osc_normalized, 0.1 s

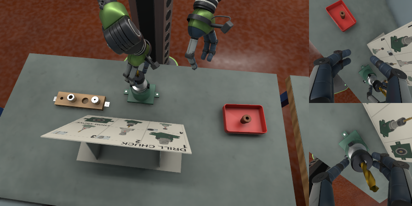R 413 286 155, 21 -2 -98, 97 -11 21, 53, tips 0 -36 145, 12 34 146, -12 35 147. L 318 476 273, 30 32 -90, 94 -25 23, 45, tips 0 32 145, 12 -30 146, -12 -30 146. Base. Camera 681 542 762, -31 -22 -93, -52 85 -3

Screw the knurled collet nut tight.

[0.000, 0.000, 0.000, 0.000, 0.000, 0.000, 0.17, 0.000, 0.017, 0.003, 0.000, -0.017, 0.003, 0.000, -0.015, 0.000, 0.000, 0.000, 0.000, 0.000, 0.000, 0.000, 0.29, 0.000, 0.000, 0.000, 0.000, 0.000, 0.000, 0.000, 0.000, 0.000, 0.000, 0.000, 0.000]
